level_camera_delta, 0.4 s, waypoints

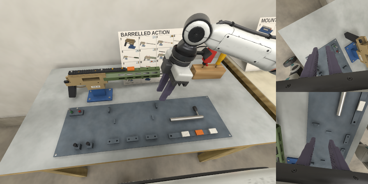R 98 381 301, -18 98 0, 11 2 -99, 38. L -427 280 163, -3 95 31, 25 -30 92, 22. Base. Head -6 51. Camera 1344, 0 78 63, 100 0 0

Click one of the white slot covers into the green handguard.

R604567395496500516500 L500500500500500500500
